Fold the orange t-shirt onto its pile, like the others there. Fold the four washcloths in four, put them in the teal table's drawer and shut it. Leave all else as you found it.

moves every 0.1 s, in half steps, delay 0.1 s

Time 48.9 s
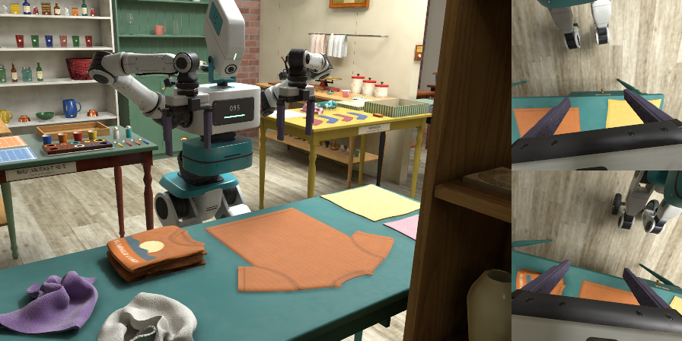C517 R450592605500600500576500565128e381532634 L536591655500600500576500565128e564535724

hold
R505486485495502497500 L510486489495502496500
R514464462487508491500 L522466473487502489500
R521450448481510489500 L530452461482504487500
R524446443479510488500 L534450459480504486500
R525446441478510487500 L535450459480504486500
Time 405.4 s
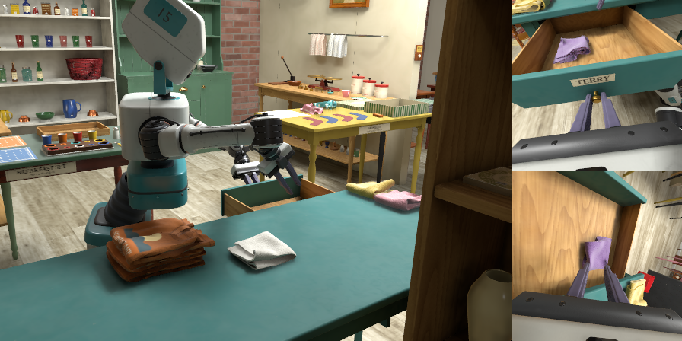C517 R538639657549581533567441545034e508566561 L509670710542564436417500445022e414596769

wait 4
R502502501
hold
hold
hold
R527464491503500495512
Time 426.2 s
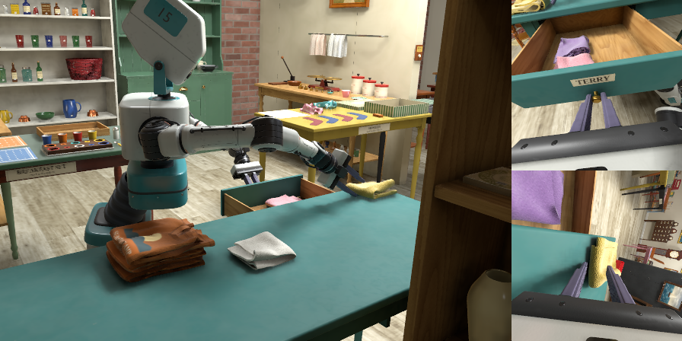C517 R595634649568558544549419532046e509568561 L509670710542564436417499445022e414596769

R512502508
R506500505
hold
hold
R497506496500500500485
R495512496
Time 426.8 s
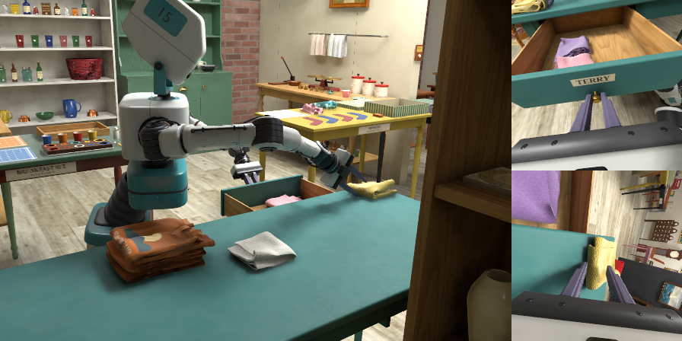C517 R597635650568559544549419532046e509568564 L509670710542564436417499445022e414596769

hold
R496510498
hold
hold
hold
hold
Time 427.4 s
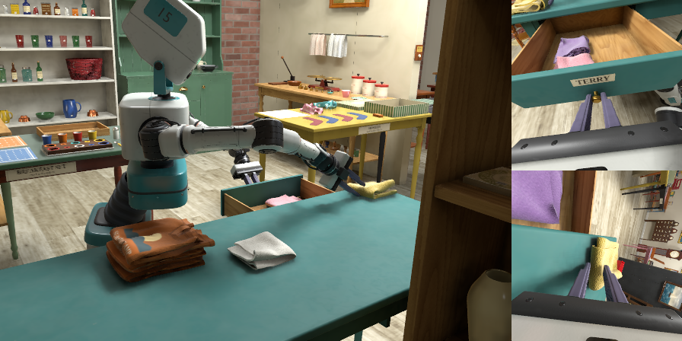C517 R596636650568559544549419532031e509569564 L509670710542564436417499445022e414596769

hold
hold
R501500498
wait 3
R502504501500500500490
R504508502
hold
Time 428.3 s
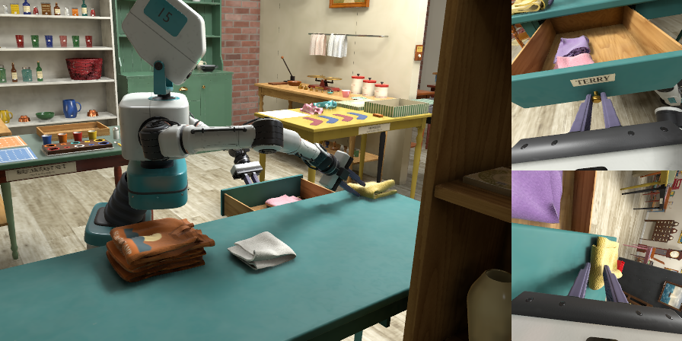C517 R596636650568559544549419531031e509569563 L509670710542564436417499445022e414596769

hold
hold
hold
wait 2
R504504502500500500493
R505506503
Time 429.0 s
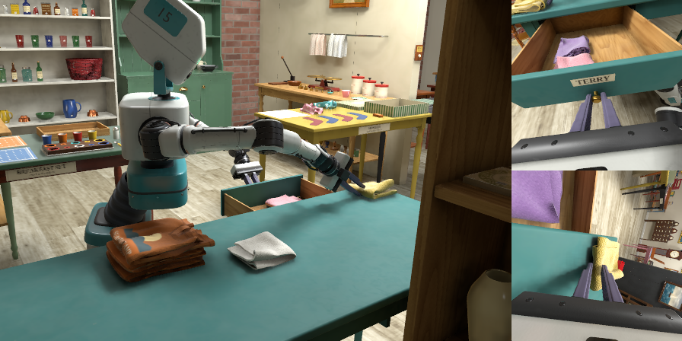C517 R597637650568559544549419531021e509570564 L509670710542564436417499445022e414596769

hold
R504504502
R502502501500500500494
hold
R500500500500500500496
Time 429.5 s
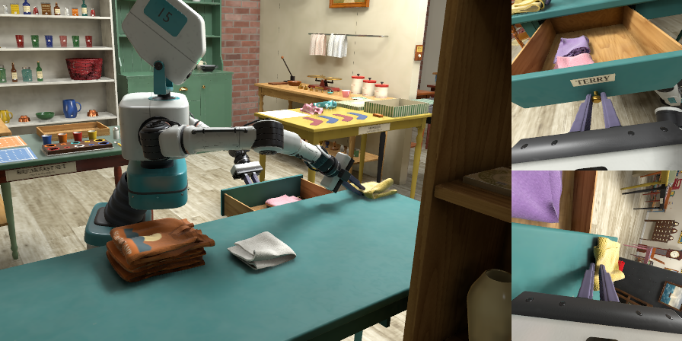C517 R597638650568559544549419532011e509570565 L509670710542564436417499445022e414596769

hold
R500500500500500500497
hold
R502500501
hold
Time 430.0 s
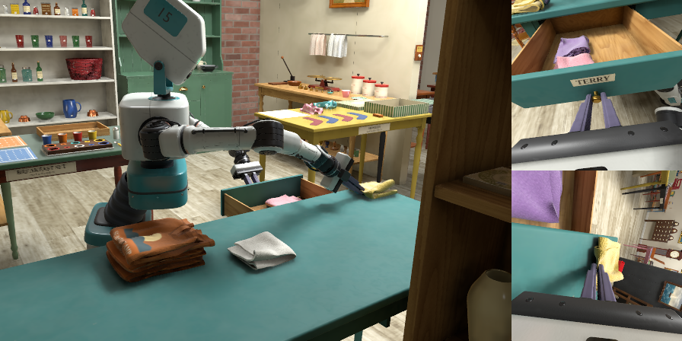C517 R597638650568559544549419531004e509570565 L509670710542564436417499445022e414596769

hold
R503472499498500504500e496466507
R505442498497500505500e492438512
R504426497497498505500
R497430496497498505500
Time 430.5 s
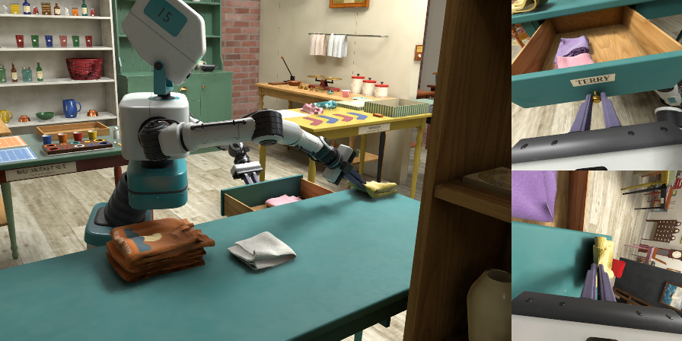C517 R598630650567560544551420532004e509564566 L509670710542564436417499445022e414595769

R491430491497500505500
R483430489
R476436486498500504500
R470444483497500505500
R459450484496500507500
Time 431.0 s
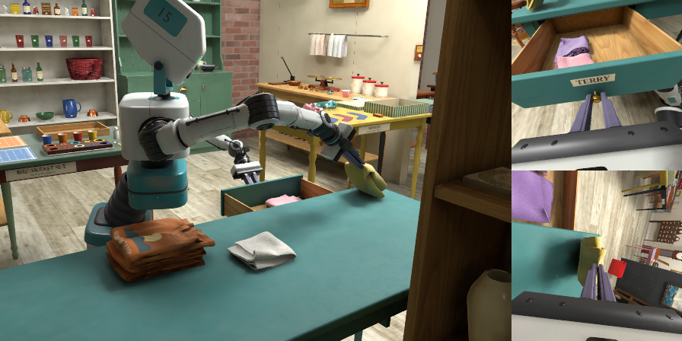C517 R594611647564564543554423534004e505552562 L509670710542564436417499445022e414596769

R446456487496500507500
R435462493494500508500e474458476
R428470496494500508500e473458482
R429484503495500506500e478466489
R435496510496500507500e483474494
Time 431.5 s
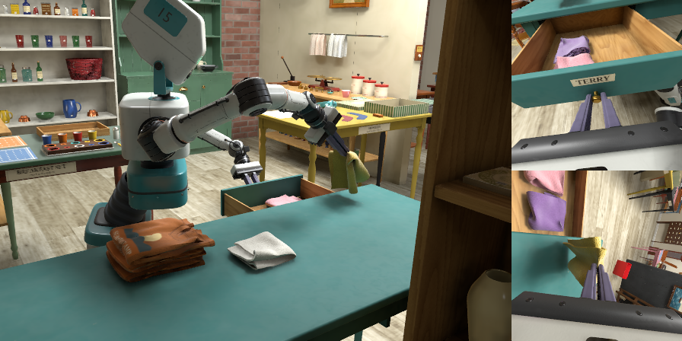C517 R577601644560569540558428537004e499542555 L509670710542564436417499445022e414596769

R434502521497498505500
R430506528496498505500
R430506535
R431506537496500505500
R436510535
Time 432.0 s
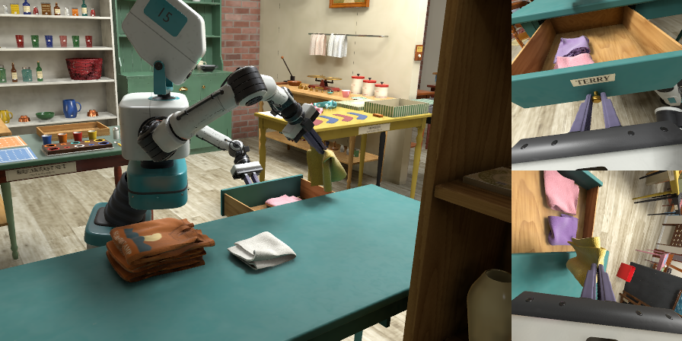C517 R559601651558572538561431540004e495535556 L509670710542564436417499445022e414596769

R442514532498498504500e494482526
R448524528498498504500
R454538526
R463556522498500504500
R471568515
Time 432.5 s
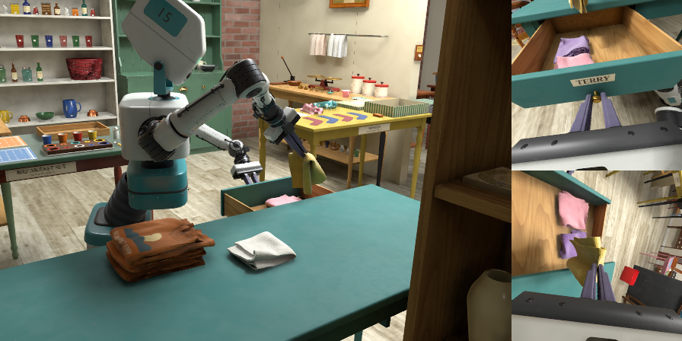C517 R544608658556575537562433541004e494532563 L509670710542564436417499445022e414596769

R483572507498498504500
R493570501e520526519
R498572499499500502500e520530519
R498568499499500502500e521534517
R498544499
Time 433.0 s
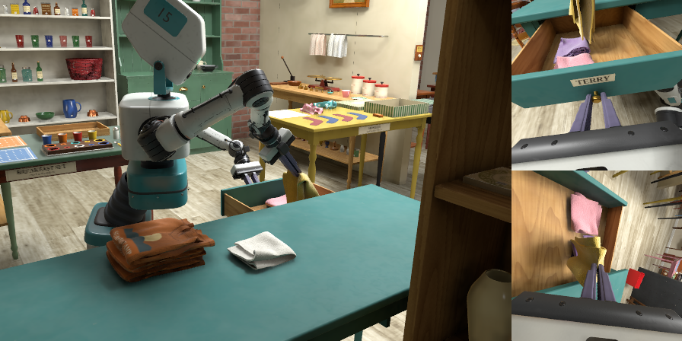C517 R541628659554576536563435542004e500538569 L509670710542564436417499445022e414596769

R500514500
hold
hold
hold
hold
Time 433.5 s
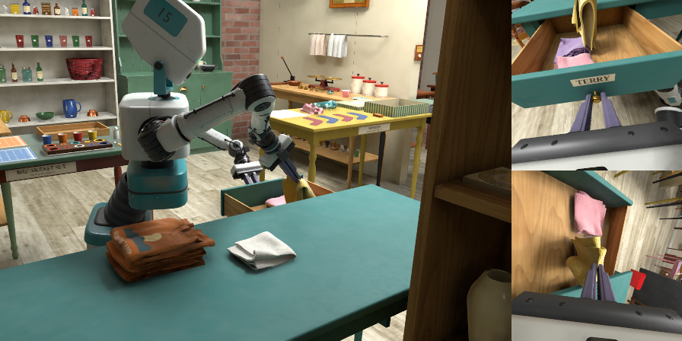C517 R541631660553577536564436543004e501542571 L509670710542564436417499445022e414596769

hold
hold
hold
hold
hold
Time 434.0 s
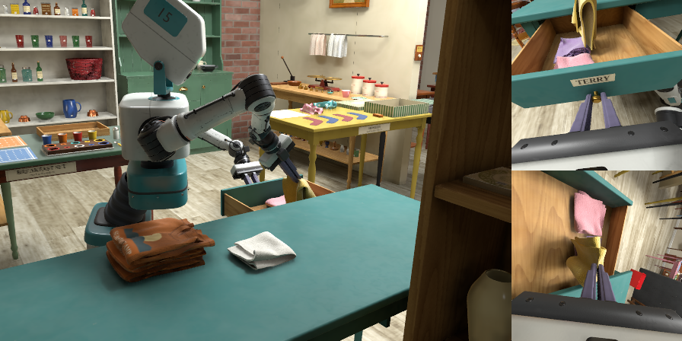C517 R541631660553577536564436543004e501541571 L509670710542564436417499445022e414596769

hold
hold
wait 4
R497516496
R495532493499500502500
R486536487498500504500
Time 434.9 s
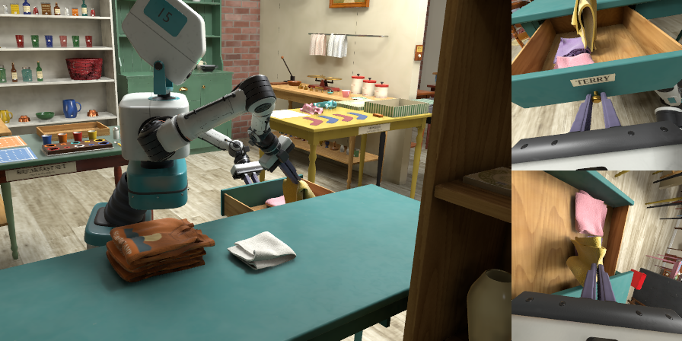C517 R540634659553577536564436543004e502542571 L509670710542564436417499445022e414596769

R478530481497500505500
R475526479495500506500
R473524478495500506500
R471524477494500508500
R469522476493500510500e497494496
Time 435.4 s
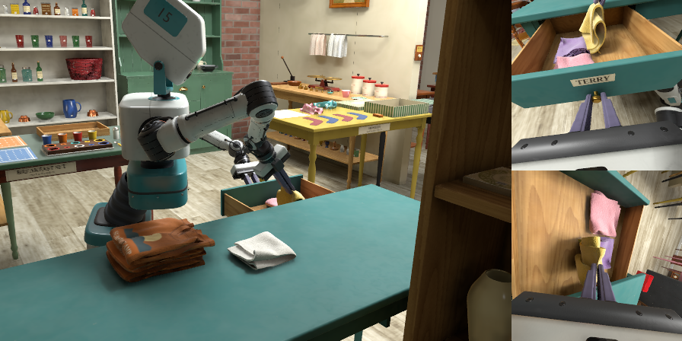C517 R534641654549580533567440545004e503545569 L509670710542564436417499445022e414596769

R469522478493500510500e498494499
R469524478493500510500e499496497
R470526479492500512500
R470528479493500514500
R470530479491500513500
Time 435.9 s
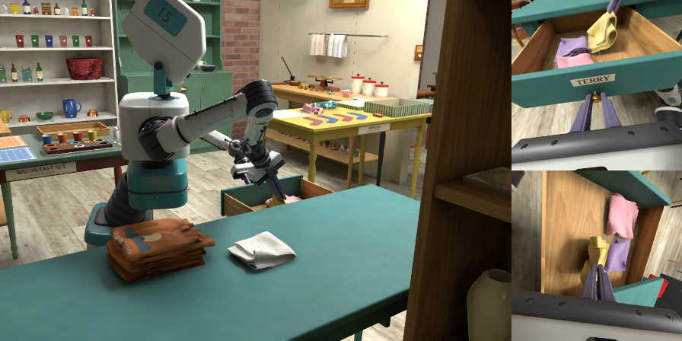C517 R526648647541587528572450549004e503545568 L509670710542564436417499445022e414596769

R474530481491500513500
R475532483490500515500e508518502
R478536485489500517500e512532497
R480538486489500517500e513532502
R484536488490500515500
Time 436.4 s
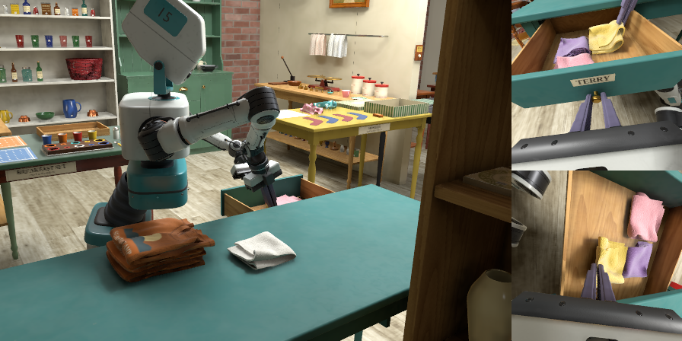C517 R519657642529594520578465552004e505549568 L509670710542564436417499445022e414595769

R490522493
R496508498
hold
hold
R496508498498500504500
R495518497496500507500
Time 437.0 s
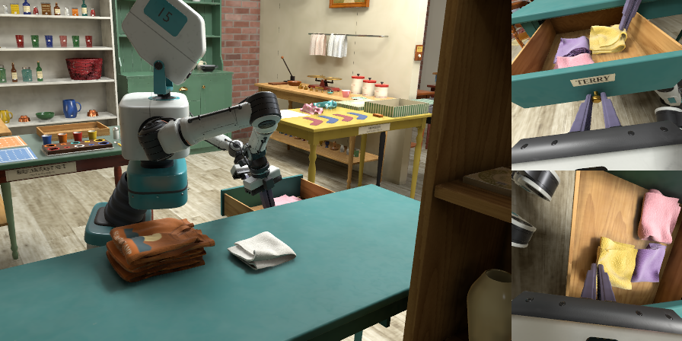C517 R518661641524596517579471553004e506553569 L509670710542564436417499445022e414595769

R495522497494500508500
R499522497495502506500
R499522497496502507500
R498520499497500505500
R497512501
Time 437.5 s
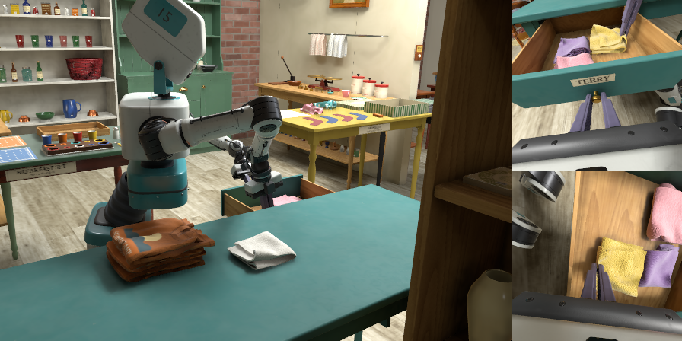C517 R517666640518597512581478554004e507556571 L509670710542564436417499445022e414595769

R500504500
hold
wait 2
R500500500499500502521
hold
R500500500500500500500
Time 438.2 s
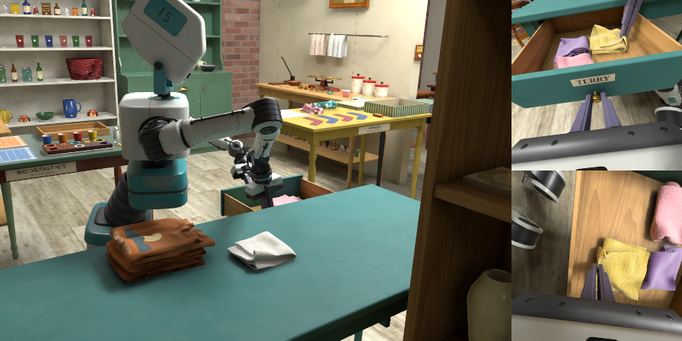C517 R516667640517598512581479554004e508557572 L509670710542564436417499445022e414595769

hold
hold
hold
hold
hold
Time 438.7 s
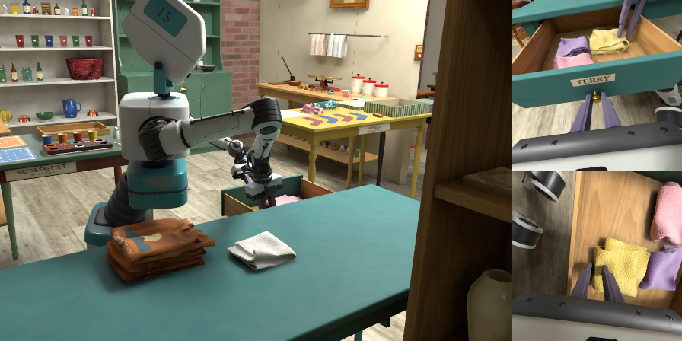C517 R516667640517598512581479554025e508557572 L509670710542564436417499445022e414595769

R500496500
R498486499
R496478498
R495468497
R493456496
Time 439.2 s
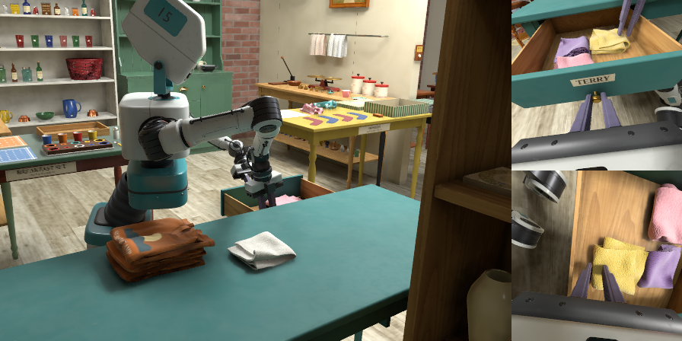C517 R516665640517598512581479554025e507556571 L509670710542564436417499445022e414595769

R492444494e484460488
R492436494499500502500
R491424496495500506500
R492418494491500513500
R495416491489500517500
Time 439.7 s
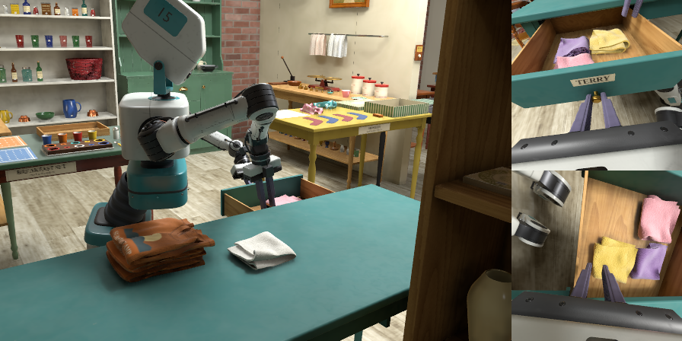C517 R514649639516598511582481554025e503546566 L509670710542564436417499445022e414596769

R496422489489500519500
R496452494491500513500
R499484497
hold
R502502501
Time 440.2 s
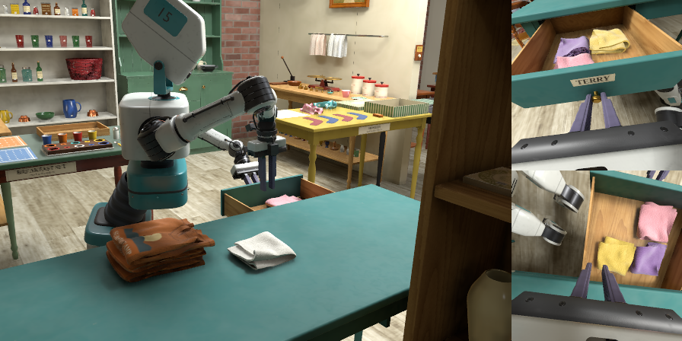C517 R513633637504600503583495556025e501542564 L509670710542564436417499445022e414595769

R503500499500502500521
R503490486497516501500
R505480471496530503500
R505476467496536505500
R506476465495538506500
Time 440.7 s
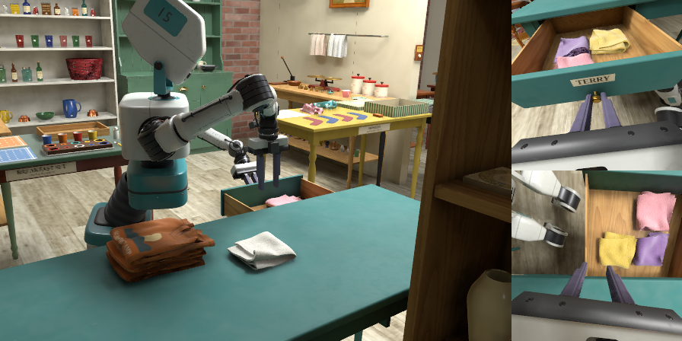C517 R514630633503600501590497543046e500541562 L509670710542564436417499445022e414595769

R505478467495538506500e486484484
R505480467495538506500e486484487
R505480467496538505500e486486482
R506482465496536505500
R506486465495536506500
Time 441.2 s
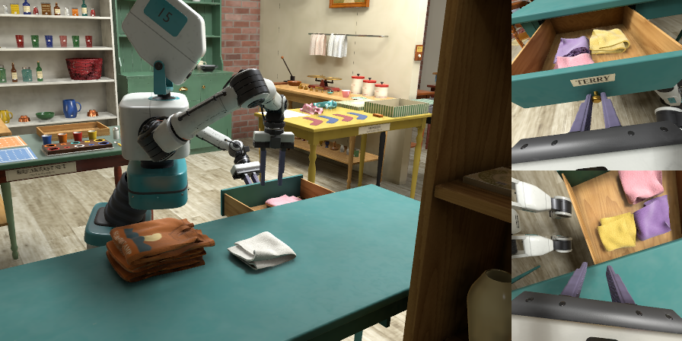C517 R515624624497600497600503508046e497537557 L509670710542564436417499445022e414596769

R506488465495538506500
R505490467493538505500
R506494465492536503500
R506496465490536502500
R507496463490536502500
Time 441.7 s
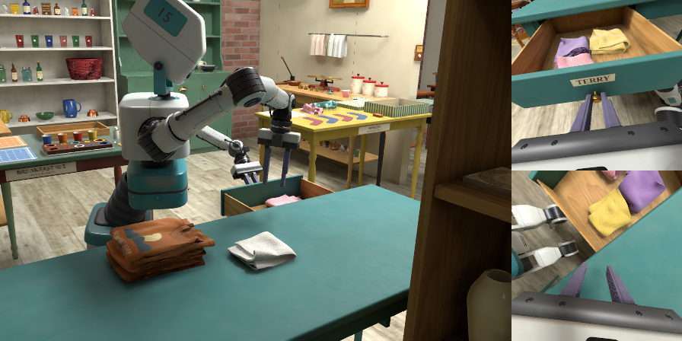C517 R517622614491599493596507473046e494536553 L509670710542564436417499445022e414596769

R509496464488536501500e490488497
R507496463488536501500e496498494
R507496463488536503500e503512486
R508498461488536501500e503512486
R507498463488536501500e503516484
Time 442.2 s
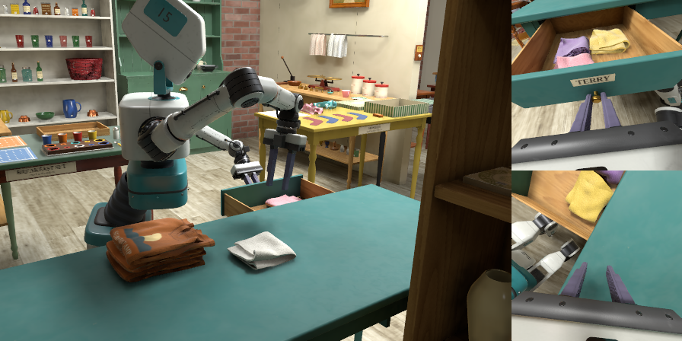C517 R519620604486598487581504441046e493536550 L509670710542564436417499445022e414596769

R506496465488536501500e503516484
R507498463490536502500e499508488
R507498463490536502500e497502492
R507498463488536501500e502514487
R507498463488536503500e503518484
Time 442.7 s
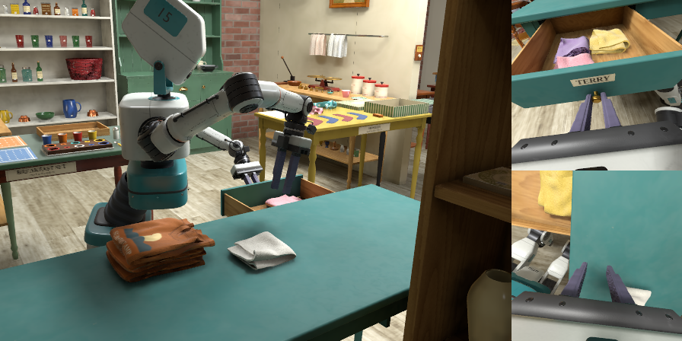C517 R521620594479596483556497417046e493538546 L509670710542564436417499445022e414596769

R507500463488536503500
R507498463488536501500
R505498462487534500500
R505498462485534499500
R505500462482532500500
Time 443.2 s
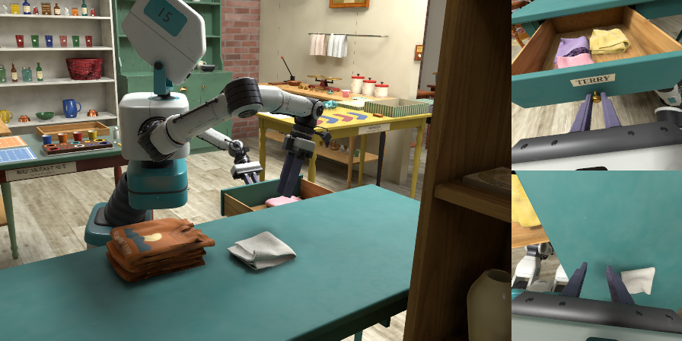C517 R523619584472594480525487404046e493541543 L509670710542564436417499445022e414595769

R507502463479532501500
R508502461478532500500
R508502461479530498500e506512501
R505502462479530498500e508516497
R505506462479532501500e507510504
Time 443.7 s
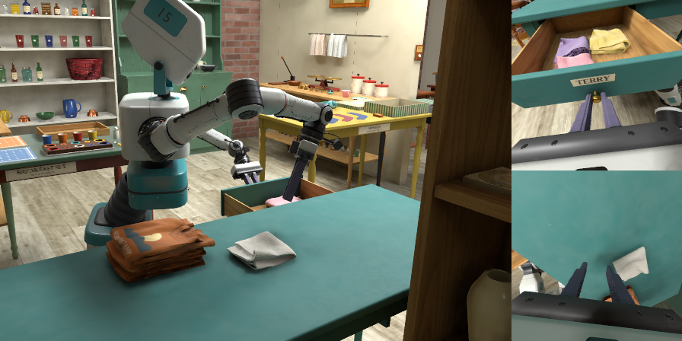C517 R525620574465590472495469405046e494542543 L509670710542564436417499445022e414596769

R505506462479532501500
R503506462478530500500
R503506462479530498500
R501508461479532498500
R501508461480532499500e508522493
